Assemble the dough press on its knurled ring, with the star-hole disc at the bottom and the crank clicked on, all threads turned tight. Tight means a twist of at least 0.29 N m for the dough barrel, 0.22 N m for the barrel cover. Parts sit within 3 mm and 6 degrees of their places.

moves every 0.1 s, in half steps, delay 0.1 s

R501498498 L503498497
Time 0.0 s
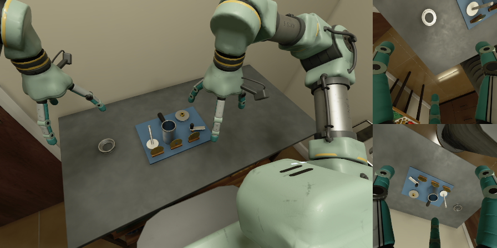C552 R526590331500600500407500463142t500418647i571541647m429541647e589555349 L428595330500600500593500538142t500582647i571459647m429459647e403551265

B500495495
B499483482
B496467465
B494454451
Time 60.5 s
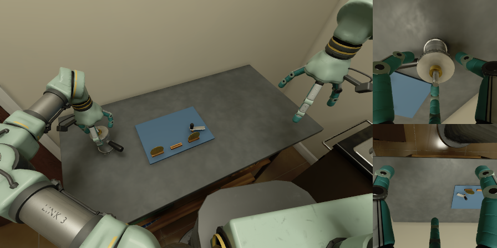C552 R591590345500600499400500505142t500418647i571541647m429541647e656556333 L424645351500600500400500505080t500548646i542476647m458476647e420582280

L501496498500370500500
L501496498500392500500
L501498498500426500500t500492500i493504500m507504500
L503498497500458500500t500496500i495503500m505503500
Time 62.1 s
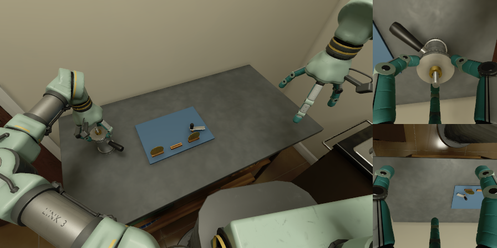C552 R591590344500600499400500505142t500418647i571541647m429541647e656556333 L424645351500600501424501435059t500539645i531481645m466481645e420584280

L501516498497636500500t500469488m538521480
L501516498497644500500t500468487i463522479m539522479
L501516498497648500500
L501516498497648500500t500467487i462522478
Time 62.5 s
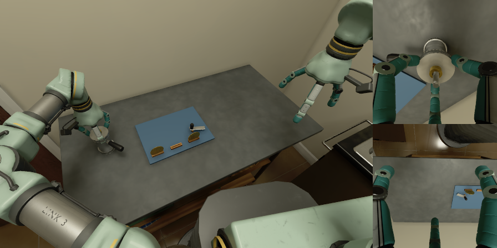C552 R591590344500600499400500505142t500418647i571541647m429541647e655556333 L424645351500600501400500503059t500539645i532482645m467481645e420582280

L501516498499648502500t500466486i461522477m540523478
L503516500499648502500
L504516498499648502500
L504516498499648502500
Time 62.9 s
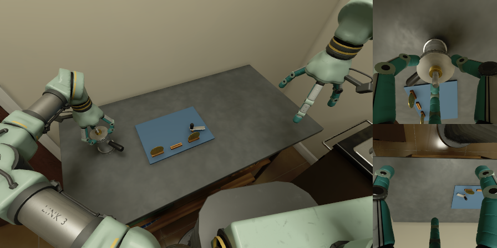C552 R591590344500600499400500505142t500418647i571541647m429541647e655556333 L424645351500600501435500576059t500539645i532482645m467481645e420580281

L504518498499648502500
L504520498499648502500
L504522498499650502500
L504526498499648502500
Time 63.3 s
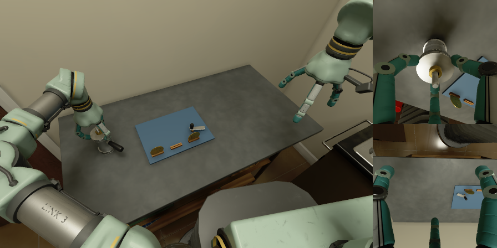C552 R591590345500600499400500505142t500418647i571541647m429541647e655556333 L424645351500600501512499599059t500539645i532481645m468481645e421579281

L504530495499646502500
L504530495500642500500
L504532495498636499500t500467487i458524477m539525478
L504528495498630499500t500466486i458524475m540526476e504498508
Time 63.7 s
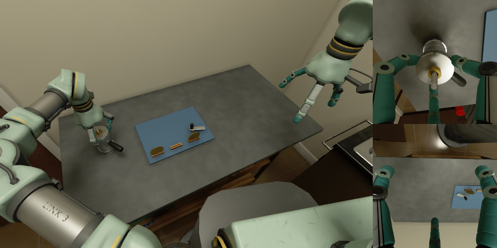C552 R591590344500600499400500505142t500418647i571541647m429541647e655556333 L424646352499600501580500560060t500538645i533481645m468479645e421578281

L504530495497626500500
L502528494497626500500
L501526493497614500500
L499526492497596500500t500465485i461528475m544523475
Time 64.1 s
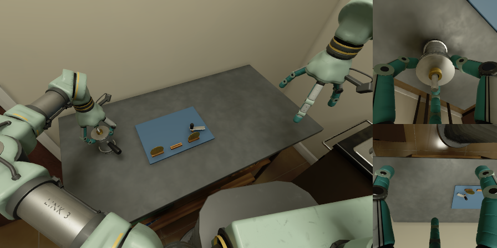C552 R592590345500600499400500505142t500418647i571541647m429541647e656556333 L425647352500600501600500494060t500538645i529477644m465482645e422576282

L496526492498568499500t500464485i461529475m546523474
L494526492498540499500t500463484
Li461529474m546524473
hold
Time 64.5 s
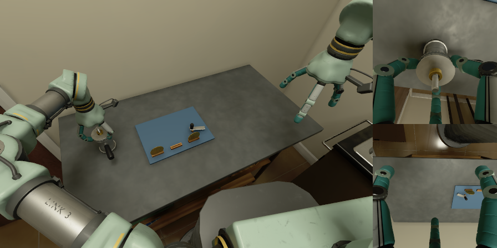C552 R592590344499600499400500505142t500418647i571541647m429541647e656556333 L425647352500600501591500459060t500538645i528477644m464483645e422575282

L495526493
hold
L495524493t500472490i468522484m537518484
L494516492t500490498i488509497m514507497
L494506492t500501500i500500501m500500501
L494496492t500502500i502499500m499499500
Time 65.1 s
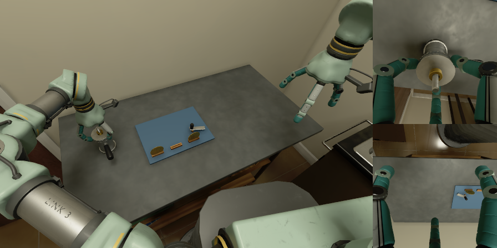C552 R592590345500600499400500505142t500418647i571541647m429541647e656556333 L425647352500600501591500458061t500539645i528477644m463483645e422575282

L496488492t500502500i502499500m498498500
L498482493t500502500i503499500m497498500
L501484496502502501500t500508501i511497501m494495501
Lt500509501i513497502m495495501
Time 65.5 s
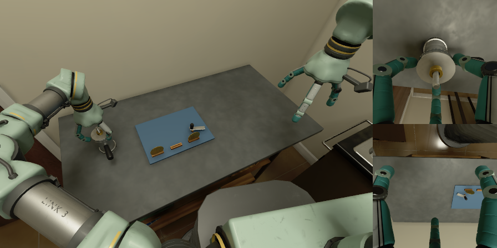C552 R591590345500600499400500505142t500418647i571541647m429541647e656556333 L424646351500600500590499457069t500544645i532475645m461481645e421575281

Li511499502m497495501
L503498500t500501501i505501501
Lt500499500i501502500
Lm499499500
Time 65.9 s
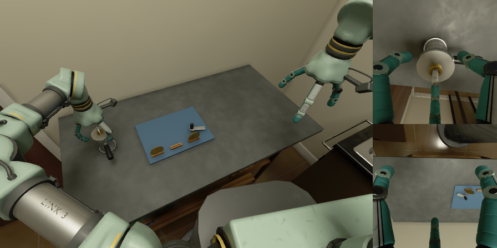C552 R591590345500600499400500505142t500418647i571541647m429541647e656556333 L424645351500600500590500457084t500551647i544474647m457476646e421574281

L503496497
L504484498
L508468499t500496500i496502500m504502500
L523442503t500488500i490506500m511506500
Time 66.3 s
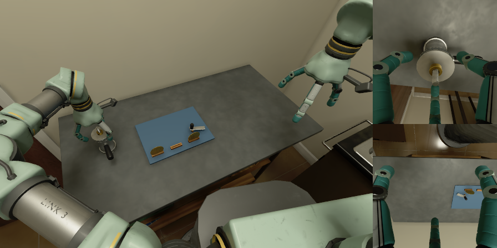C552 R591590345500600499400500505142t500418647i571541647m429541647e656556333 L424645351500600500590500457084t500550646i543475646m457476646e421574281

L541422507t500488500i490506500
L571418517t500488500i490506500m510506500
L599432524500498500500t500488500i490506500m510506500
L625466530t500498500i497502500m503501500
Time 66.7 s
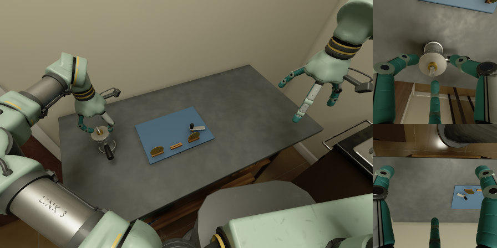C552 R591590345500600499400500505142t500418647i571541647m429541647e656556333 L431633353500600500590500457057t500536646i533481646m468482646e423569282

L640498534t500491498i488507497m512506497
L647524538500498500500t500497500i496502500m503502500
L647538538500496500500t500492498i491505497m509505497
L649542536t500500501i501499501m498499501
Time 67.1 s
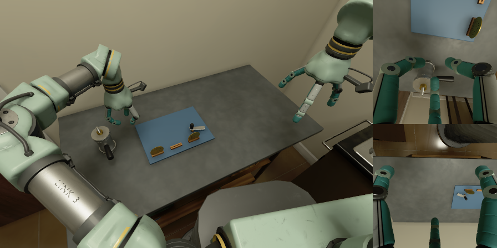C552 R591590345500600499400500505142t500418647i571541647m429541647e656556333 L454633359500600500591500458039t500528646i524486645m476486645e429566291

L649544536t500495499i494504498m506504498
L649542536501498498500t500503501i503498502m497498502
L649544536
L649544536501496498500
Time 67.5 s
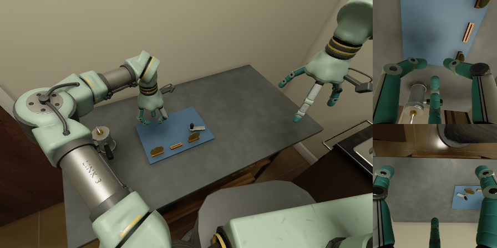C552 R591590345500600499400500505142t500418647i571541647m429541647e656556333 L478640366499600500591501459035t500527646i522487645m478488645e439569305

L646544536
L641542535
L631538532500498500500
L606530525
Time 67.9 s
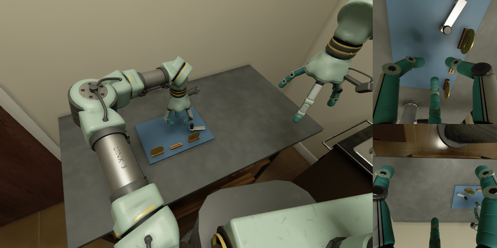C552 R591590345500600499400500505142t500418647i571541647m429541647e656556333 L502648372500600500592500461041t500529646i525485647m476486646e454574319

L577520516m499500500
L542510509
L517504501501500498500
hold
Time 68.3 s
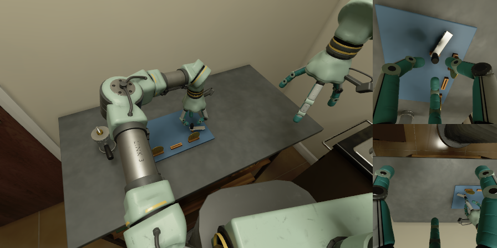C552 R592590345500600499400500505142t500418647i571541647m429541647e656556333 L515652376499600500592501461041t500529646i525485647m475486646e467577326

hold
hold
hold
hold
hold
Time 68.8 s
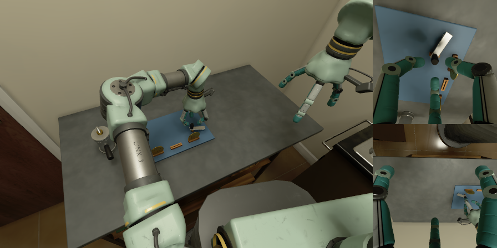C552 R591590345500600499400500505142t500418647i571541647m429541647e656556333 L515652376500600500592500461042t500529646i525485647m475486646e467578326

L497496497
hold
hold
L497498497
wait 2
L500506497
L500514497t500497500i497502500m504502500
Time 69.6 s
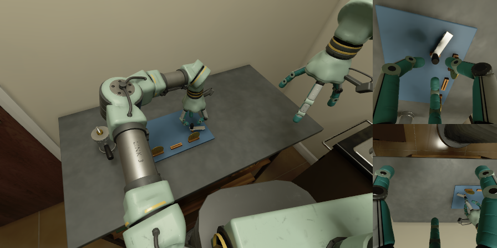C552 R591590345500600499400500505142t500418647i571541647m429541647e656556333 L514652376500600500592500461042t500529646i525485647m475486646e466578326

L500528497t500496500i496503500
L500538497m504502500
L500542497i497502499m503501499
L500538497t500493498i490506496m510506496
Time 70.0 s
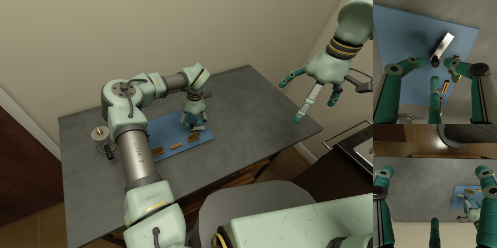C552 R591590345500600499400500505142t500418647i571541647m429541647e656556333 L515656376500600500592500461034t500526646i522488647m478488647e467580326

L500524497t500496500i496502500m504502500
L500514497t500497501
Lt500498501i499500502m500500502
Lt500497501i497501501m502502501
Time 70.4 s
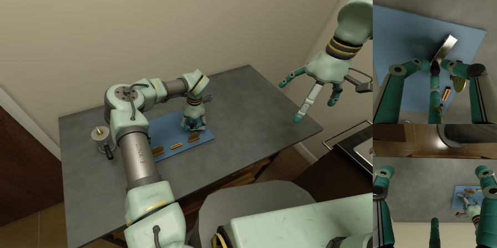C552 R591590345500600499400500505142t500418647i571541647m429541647e656556333 L515661376500600500592500461023t500521646i516491646m483490646e467584327

Lt500495500i496502500m504502500
Lt500495500i496503500m504502500
Lt500495500i496503500m504502500
Lt500495500i496503500m504502500
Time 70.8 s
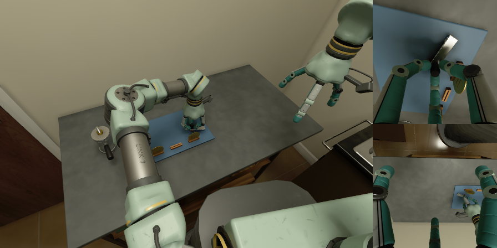C552 R591590345500600499400500505142t500418647i571541647m429541647e656556333 L515662376500600500592500461016t500516647i513492647m486492646e467584327

Lt500498499i497502499m503502499
L498498496t500490495i487507492m512507493
L498496496t500483490i478513484m522513485
L498490496t500479487i474515480m526515480
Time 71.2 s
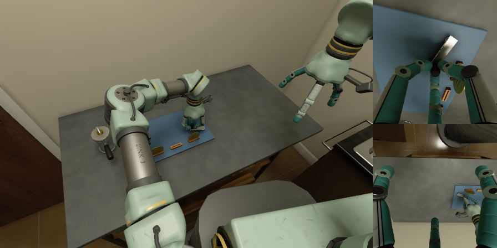C552 R591590345500600499400500505142t500418647i571541647m429541647e656556333 L515662376500600500592500461011t500514647i511493647m488493647e467584327

L500480497t500480488i476514482m525514482
L500470497
L489462494m524515482
L472456487500498500500
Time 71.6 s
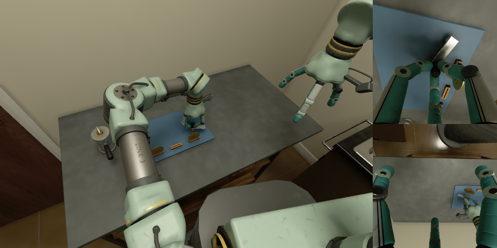C552 R591590345500600499400500505142t500418647i571541647m429541647e656556333 L515659376500600500592500461010t500513646i510493646m489493646e467582326

L441452478500494500500
L408450467500486500500
L384452459500478500500
L367452454500472500500
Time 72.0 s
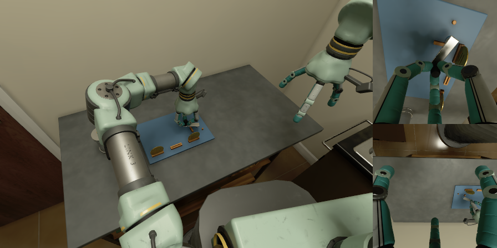C552 R592590345500600499400500505142t500418647i571541647m429541647e656556333 L505651372500600500594500466010t500514646i510493646m489493646e460577322

L361450452500470500500
L361450449500468500500
L363450450500468500500
L363452450500466500500
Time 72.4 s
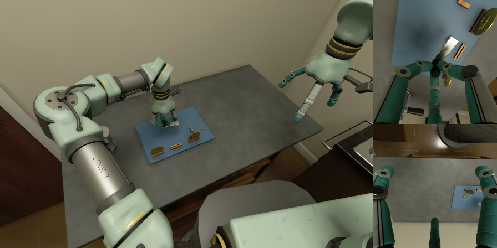C552 R591590345500600499400500505142t500418647i571541647m429541647e656556333 L482644365500600501598500482010t500513646i510493646m489493646e443572310

L361452452498466499500
L361450452497466500500
L361450452499466502500
L363450450499466502500
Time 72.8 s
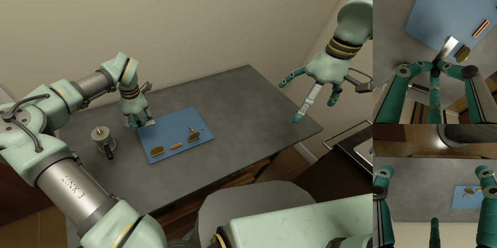C552 R591590345500600499400500505142t500418647i571541647m429541647e656556333 L459636357500600500600500502010t500513646i510493646m489493646e431569295

L363452450500466500500
L363454450500468500500
L364458451500472500500
L370466454499476502500
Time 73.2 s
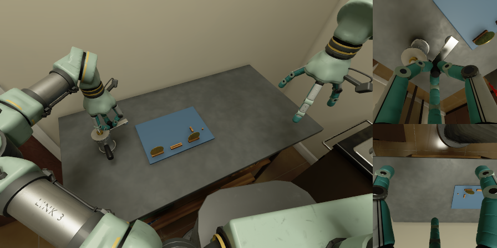C552 R591590345500600499400500505142t500418647i571541647m429541647e656556333 L436629349501600500598499521010t500513646i510493646m489493646e423568281

L386476459499484502500
L414484469i477515483m523516482
L445490479
L473494489
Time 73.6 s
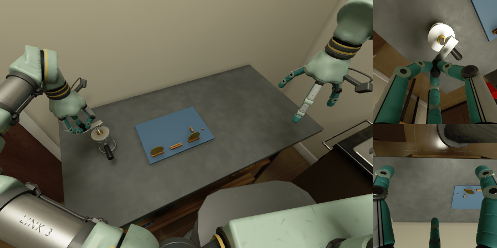C552 R591590345500600499400500505142t500418647i571541647m429541647e656556333 L418625343501600500596499529010t500514646i510494646m489493646e419568273

L492496494
hold
hold
hold
hold
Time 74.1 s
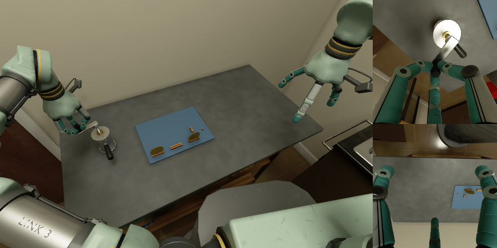C552 R591590345500600499400500505142t500418647i571541647m429541647e656556333 L415625342500600500596500529010t500514646i510494646m489493646e419568271

L504496498
L507496498
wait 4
L501498498
L501502498
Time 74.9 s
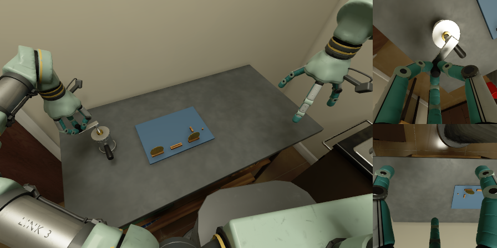C552 R591590345500600499400500505142t500418647i571541647m429541647e656556333 L416625342500600500596500529010t500514646i510494646m489493646e419568271

L500510500
L501516498
L500520497
L500518497
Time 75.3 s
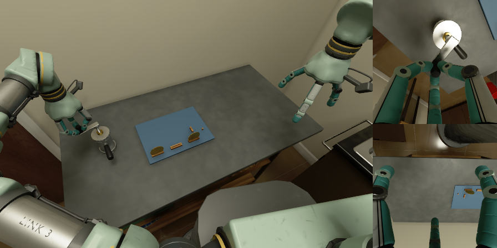C552 R591590345500600499400500505142t500418647i571541647m429541647e656556333 L415627342500600500596500529010t500514646i510494646m489493646e419568272

L501514498
L503508497
L504504498
hold
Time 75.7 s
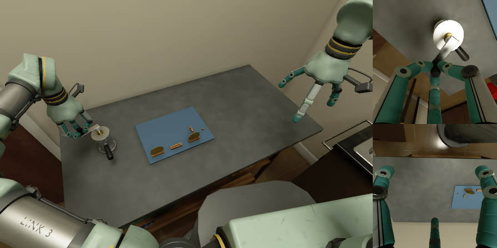C552 R591590345500600499400500505142t500418647i571541647m429541647e656556333 L415630342500600500596500529010t500514646i510494646m489493646e418570272

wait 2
Lt500485491i482511488m518513487
Lt500495498i494504497m506505497
Lt500501500i501500500m499500500
Lt500502500i502499500m498499500
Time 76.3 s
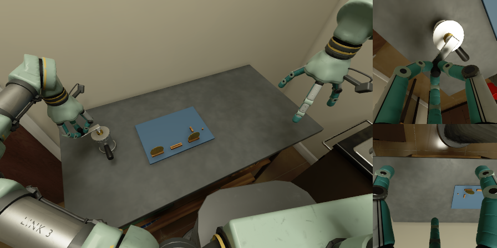C552 R591590345500600499400500505142t500418647i571541647m429541647e656556333 L415630342500600500596500529011t500515646i511494646m488493646e418570272

Lt500503500i502498500m498498500
Lt500503500i503498500m497498500
Lt500505500i505497500m496497500
Lt500503500m496498500
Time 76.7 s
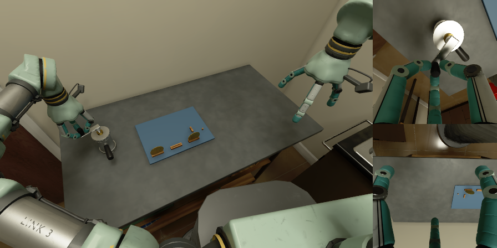C552 R591590345500600499400500505142t500418647i571541647m429541647e656556333 L415630342500600500596500529018t500518646i514492646m485491646e418570272

Lt500502500i504498500
hold
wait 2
L503494497
L503490497
